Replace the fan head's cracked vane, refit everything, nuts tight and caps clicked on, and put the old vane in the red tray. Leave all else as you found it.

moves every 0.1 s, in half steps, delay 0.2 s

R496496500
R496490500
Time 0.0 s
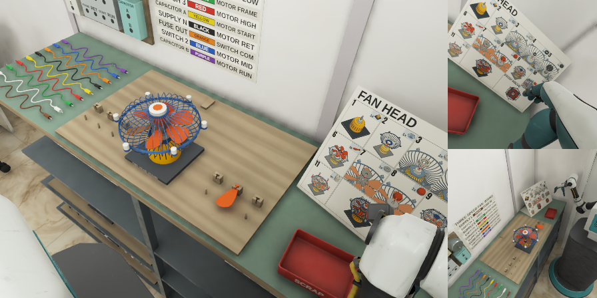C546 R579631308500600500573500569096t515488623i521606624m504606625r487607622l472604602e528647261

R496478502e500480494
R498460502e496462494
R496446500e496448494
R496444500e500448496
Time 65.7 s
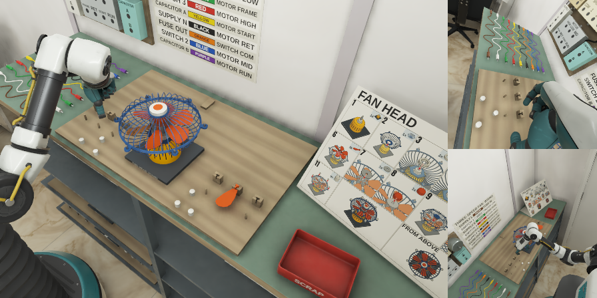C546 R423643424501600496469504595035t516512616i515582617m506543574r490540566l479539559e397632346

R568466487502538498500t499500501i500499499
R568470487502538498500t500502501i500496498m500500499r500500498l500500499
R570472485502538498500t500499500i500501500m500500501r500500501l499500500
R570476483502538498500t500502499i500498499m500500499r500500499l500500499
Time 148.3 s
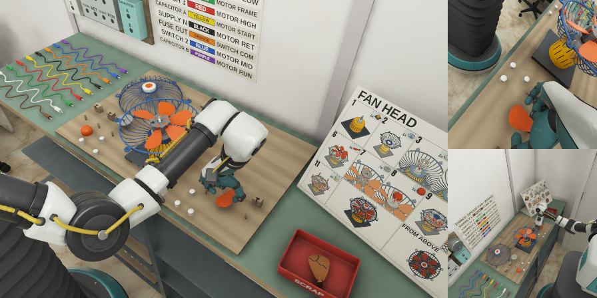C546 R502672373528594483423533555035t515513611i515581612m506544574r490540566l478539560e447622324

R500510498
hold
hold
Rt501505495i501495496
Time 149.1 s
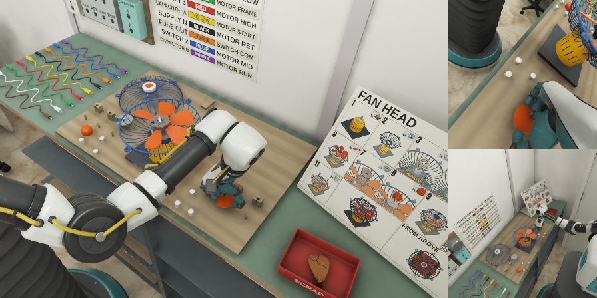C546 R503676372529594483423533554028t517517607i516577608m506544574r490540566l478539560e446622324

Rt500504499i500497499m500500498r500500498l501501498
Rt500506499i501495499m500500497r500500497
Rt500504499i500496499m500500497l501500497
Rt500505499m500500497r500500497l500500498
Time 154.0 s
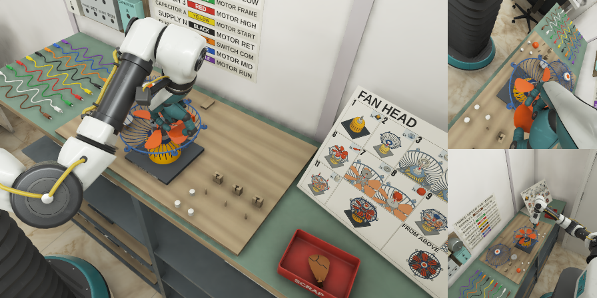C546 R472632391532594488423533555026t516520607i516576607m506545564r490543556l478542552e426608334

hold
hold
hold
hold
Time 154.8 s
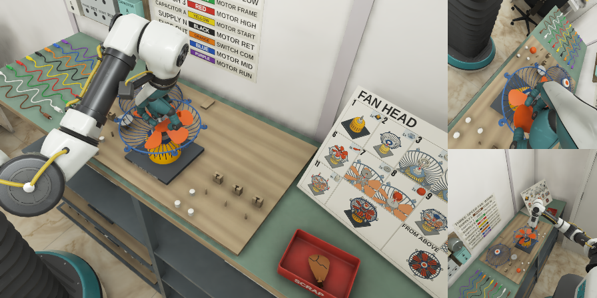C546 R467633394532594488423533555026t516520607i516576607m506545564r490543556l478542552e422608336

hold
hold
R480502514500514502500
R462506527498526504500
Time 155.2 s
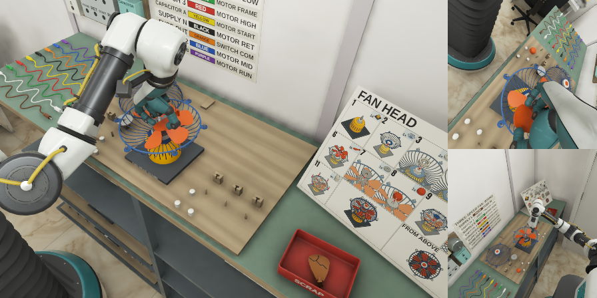C546 R467633394532594489423533555026t516520607i516576607m506545564r490543556l478542552e422608336

R453510531496532504500
R453510529498532504500
R456512527498532504500
R456510527498534504500
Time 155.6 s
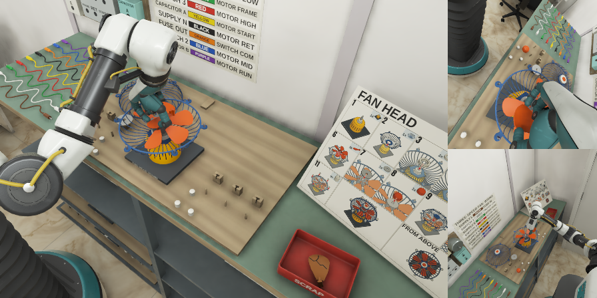C546 R459635399527595481434532568026t516520607i516576607m506545564r490543556l478542552e419613339

R454510527496534504500
R456512525496532504500
R460516523496530502500
R466516519496526502500
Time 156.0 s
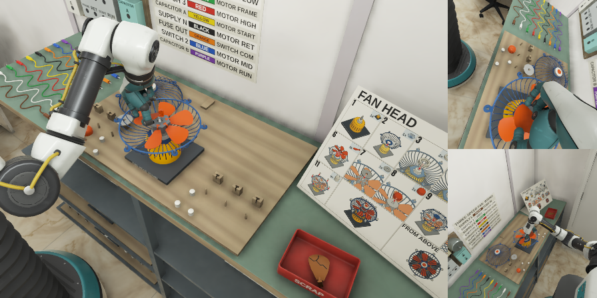C546 R450638404518595474451532581026t516520607i516576607m506545564r490543556l478542552e413620343

R478508512496516502500
R492502504
hold
hold
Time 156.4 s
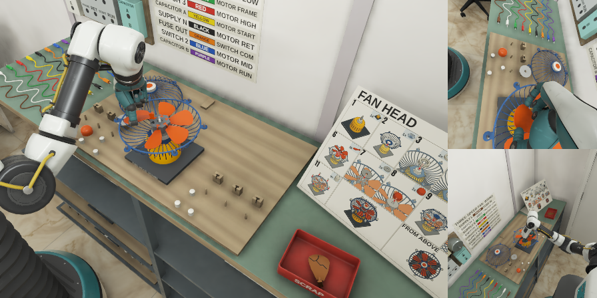C546 R444641408512594469464533587026t516520607i516576607m506545564r490543556l478542552e408624347

R496502500
R494510502
hold
R496500500
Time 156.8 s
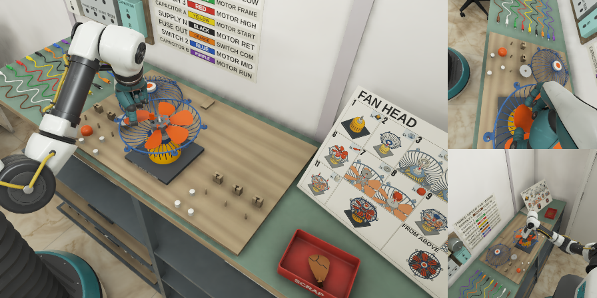C546 R444642408512594469464534587026t516520607i516576607m506545564r490543556l478542552e408624347

hold
hold
R496500500504498496500
R496502502504496492500
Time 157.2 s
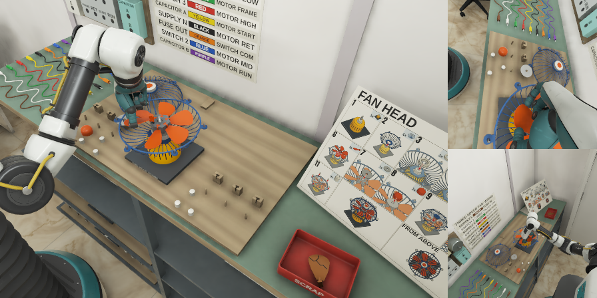C546 R444643408512594469464533587026t516520607i516576607m506545564r490543556l478542552e408624347

R496504502t501506499i500494499m500500499l500500499
R496504502
hold
R498500500
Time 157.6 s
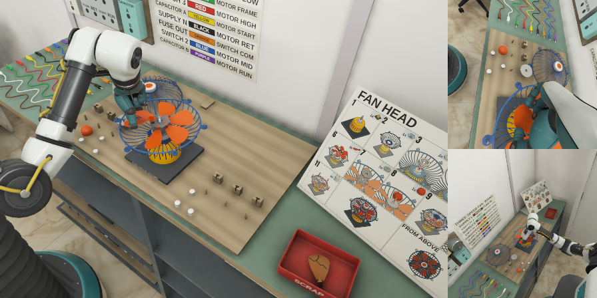C546 R444644408516594471463533587026t517520607i516576608m506545563r490543556l478542551e406626346

R496500498
R496500498
R498500500
R500500502
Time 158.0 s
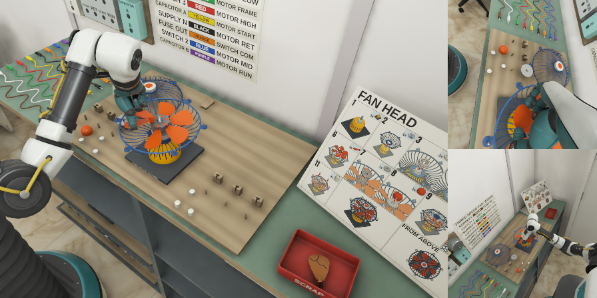C546 R444645408515594471463533587026t517520607i516576608m506545563r490543556l478542551e406626346

R498498500
R496498500
hold
R500498500
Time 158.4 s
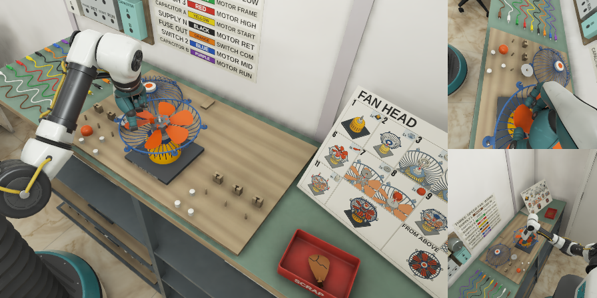C546 R444646408515594471463533587026t517520607i516576608m506545563r490543556l478542551e406626346

R498500500
hold
hold
R498498500
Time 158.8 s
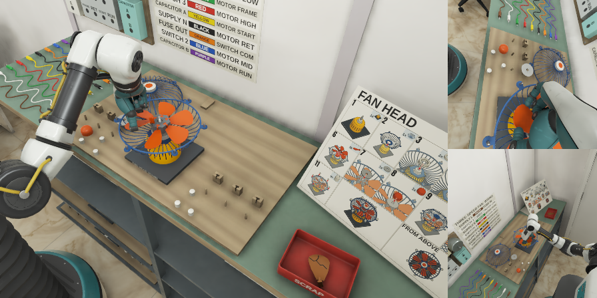C546 R444646408515594471463533587026t517520607i516576608m506545563r490543556l478542551e406626346

hold
hold
hold
R496498500
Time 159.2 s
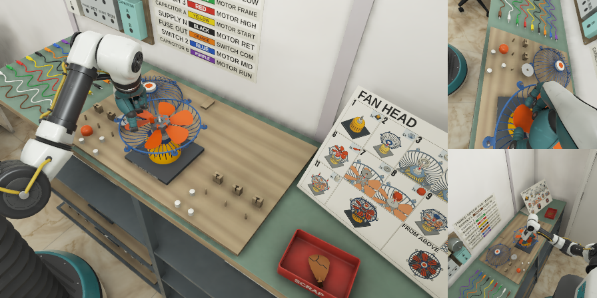C546 R444646408515594471463533587026t517520607i516576608m506545563r490543556l478542551e405626346

R494498498
R496498500
R500496502t500506498i501494498
R498496502
R496498500
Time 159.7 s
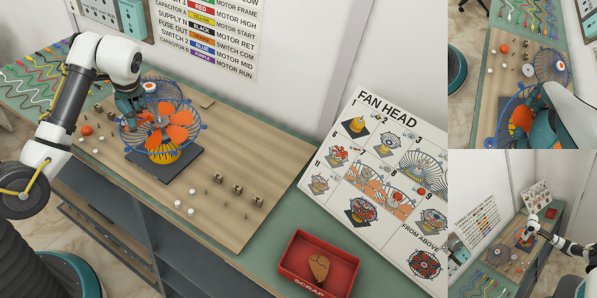C546 R444647408515594471463533587025t517520607i516576608m506545563r490543556l478542551e405626346

hold
R500498500
R498498500
R496498500
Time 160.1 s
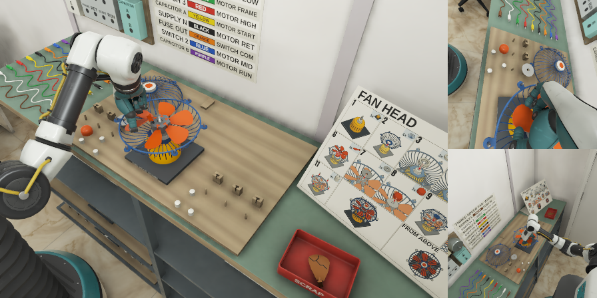C546 R444647408515594471463533587025t517520607i516576608m506545563r490543556l478542551e405626346

hold
R498498502
hold
hold
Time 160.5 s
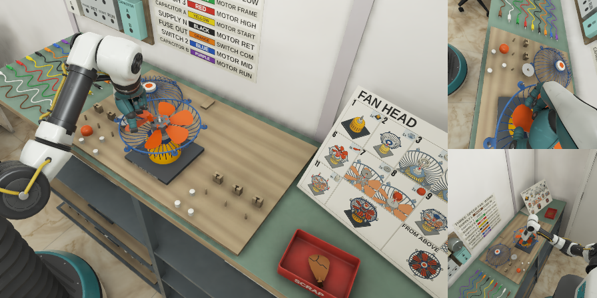C546 R444647408515594471463533587025t517520607i516576608m506545563r490543556l478542551e405627346

hold
R496492498
R496486498
R498484500
R498482500
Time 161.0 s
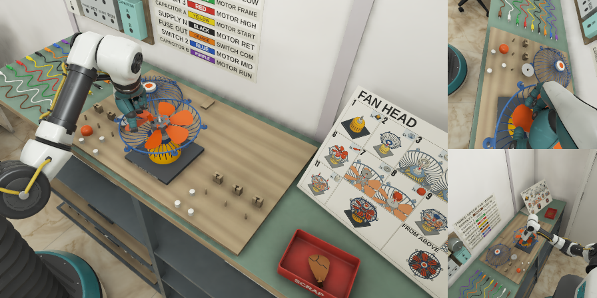C546 R444646408515594471463533587025t517520607i516576608m506545563r490543556l478542551e405626346

hold
hold
hold
R500496498 B499501501
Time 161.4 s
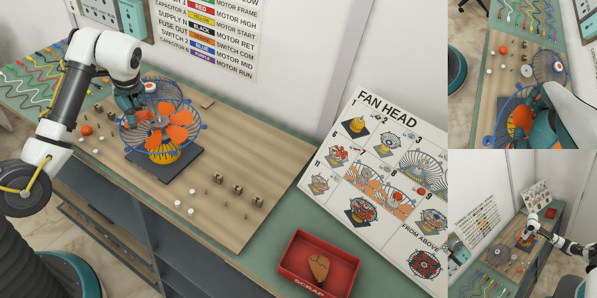C546 R444644408516594471463533587025t517520607i516576608m506545563r490543556l478542551e406626346

R508496494 B498502504
R516496490502504500500 B495504508
R522496484502506500500 B493506511
R526496478500506500500 B491508514
R530496479500506498500 B490508516
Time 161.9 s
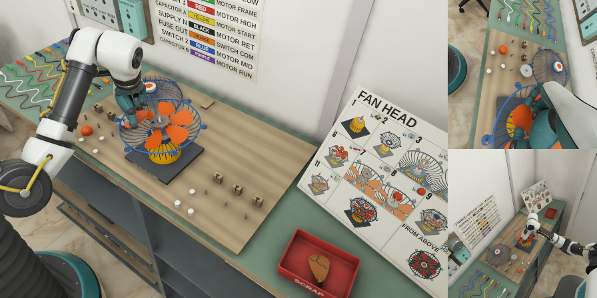C546 R444644408515595471463532587025t517520607i516576608m506545563r490543556l478542551e407624344

R532496481500506498500 B489509516
R532496479500506500500 B490508515
R528496482500506500500 B492507514
R524498486 B494506511
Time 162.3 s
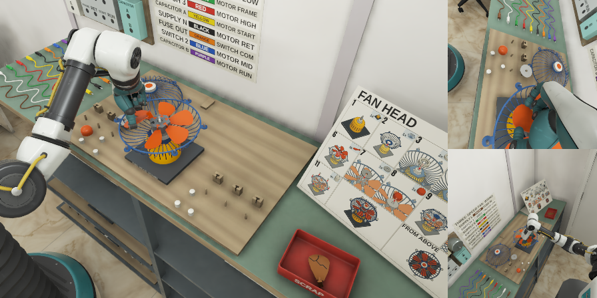C546 R443644408516594471463533587025t517520607i516576608m506545563r490543556l478542551e407619341

R514498494500502500500 B496504506
hold
hold
hold
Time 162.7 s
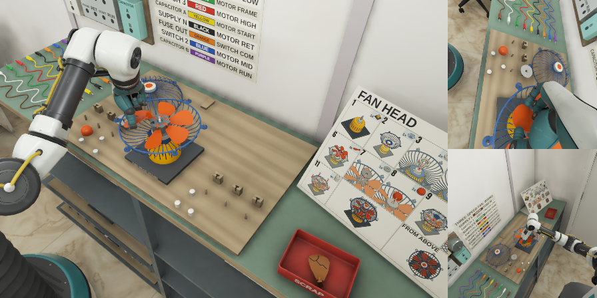C546 R443644408516594471463533587025t517520607i516576608m506545563r490543556l478542551e407617341

R500496500494502512500
R502494500490502522500
R504494502488502528500
R502494502488502526500
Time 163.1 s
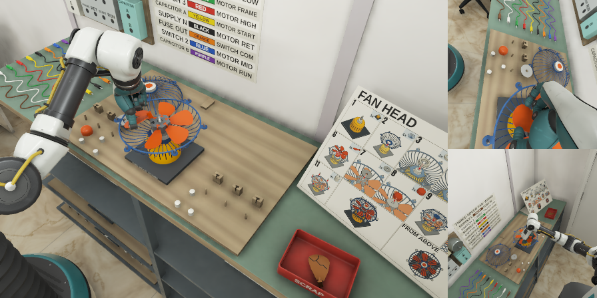C546 R444644408510594468462533586025t517520607i516576608m506545563r490543556l478542551e408616345

R500494502492500516500
hold
R496496496500500500500
hold
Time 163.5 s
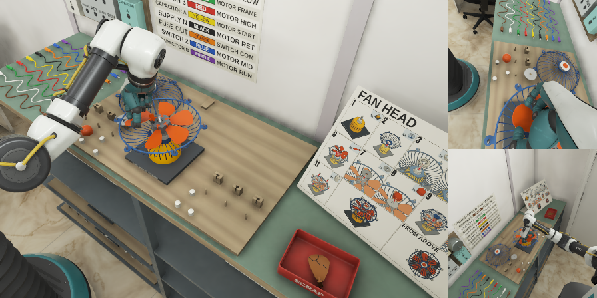C546 R444644408495592461458533584025t517520607i516576608m506545563r490543556l478542551e408614352

hold
R496500500
R496502502
R496502500
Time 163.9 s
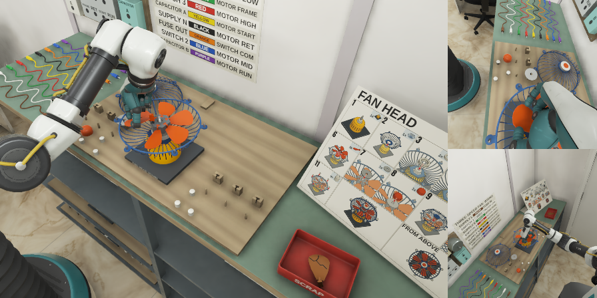C546 R444644408496592462458533584025t517520607i516576608m506545563r490543556l478542551e408614351

R498502500
R498502498
R496500500
hold
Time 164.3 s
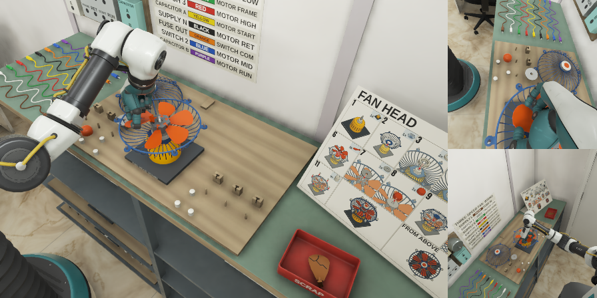C546 R444645408495592462458533584025t517520607i516576608m506545563r490543556l478542551e408615351

R496498500
hold
R498500500
hold
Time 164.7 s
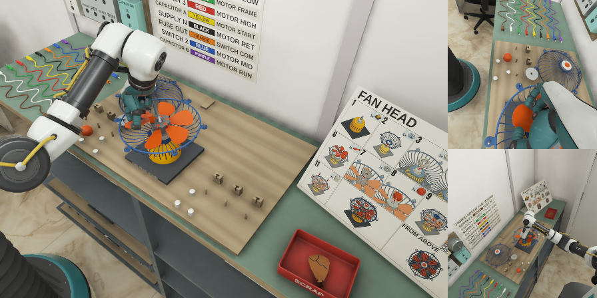C546 R444645408496592462458533584025t517520607i516576608m506545563r490543556l478542551e408615351

R496498498
R498498498
hold
R498498500
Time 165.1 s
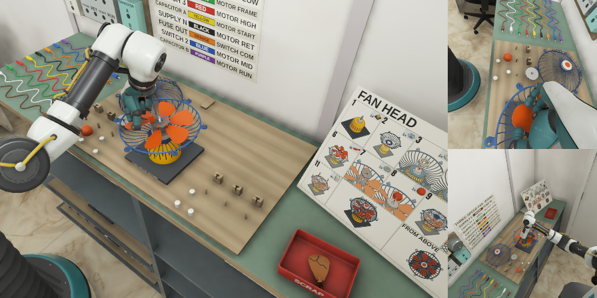C546 R444646408496592462458533584025t517520607i516576608m506545563r490543556l478542551e408615351

R496500500
hold
hold
hold
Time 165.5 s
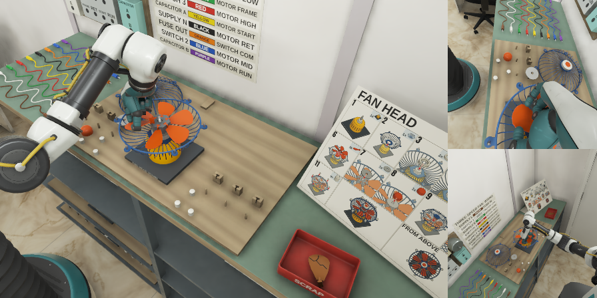C546 R444647408496592462458533584025t517521606i516576608m506545563r490543556l478542551e407615351

R496498498500498500500
R496500498500496500500
R498502498
R500502500
R498502500
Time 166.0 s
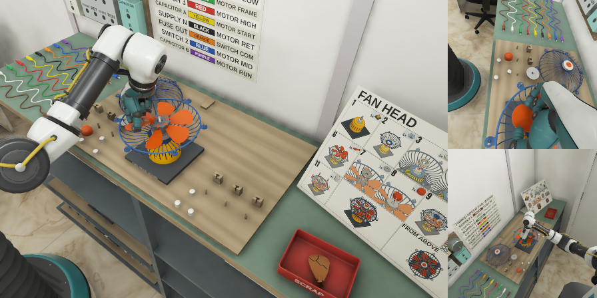C546 R444647408496592462456533584025t517521606i516576608m506545563r490543556l478542551e407615351

R496502500
R498502500
R500502500
R500502500
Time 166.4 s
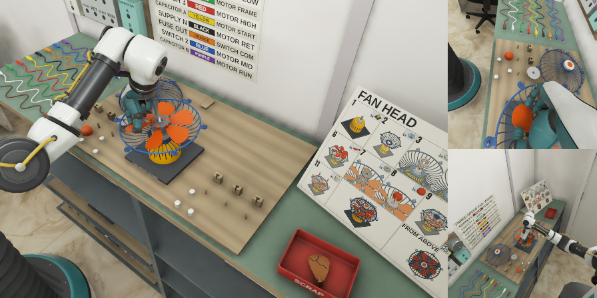C546 R444648408496592462456533584025t517521606i516576608m506545563r490543556l478542551e407616352

R498502498
R498502498
R498502498
hold
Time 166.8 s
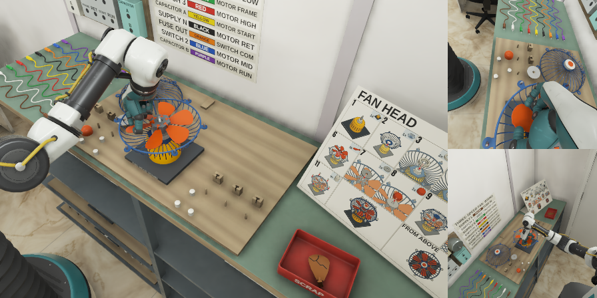C546 R444650408496592462456533584024t517521606i516576608m506545563r490543556l478542551e407616352

hold
hold
R498500500
hold
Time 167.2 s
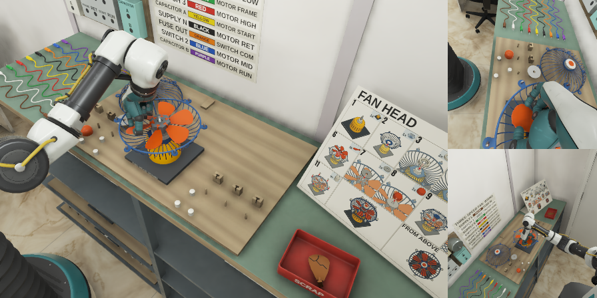C546 R444650408496592462456533584024t517521606i516576608m506545563r490543556l478542551e406616352

R498502500
hold
Rt499502500i500496499m500499502r500499502l501499501
Rt499497502i500501501m500498507r500496504l501498505
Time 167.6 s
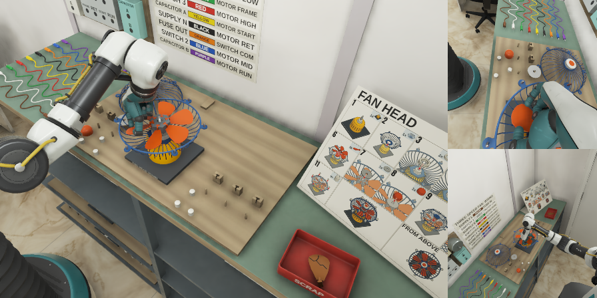C546 R444651408496592462456533584024t517521606i516575608m506545563r490543556l478542551e406616352

Rt498493503i499504502m500500508r500498508l500499506
Rt498493503i499505503m500501507r500499507l500499507
Rt499494502i499505502m500500506r500500505
R496498500t500498501r500501504l501499503
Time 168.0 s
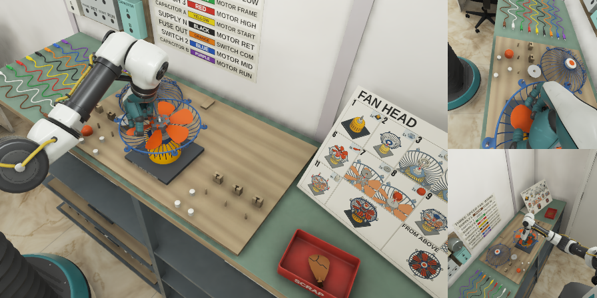C546 R445651408496592462456533584031t516515609i515579610m506544571r490540563l478540557e406616352

Ri500501500m500499502r500500503
Ri500499500r500501503
Ri500499500
hold
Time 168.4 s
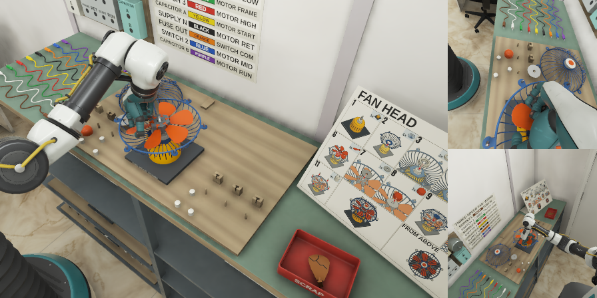C546 R444651408496592462457533584034t516513610i515581611m506544574r490539566l479539560e406616352

R496500500r499502502
R496496500
R494480504500502500500
R492464510500506498500
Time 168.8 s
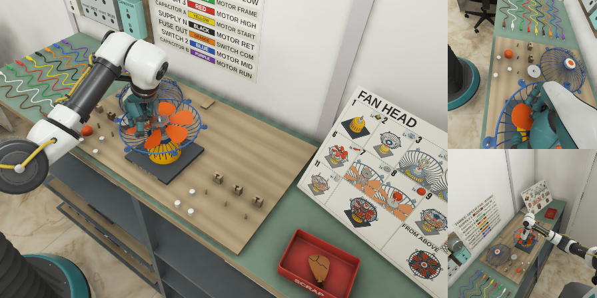C546 R444650408496593462457533584034t516513610i515580611m506543574r490540567l479539560e407616351

R486456526502518494500r500500499
R475458540504528490500
R471466550508534488500
R469476551510534488500
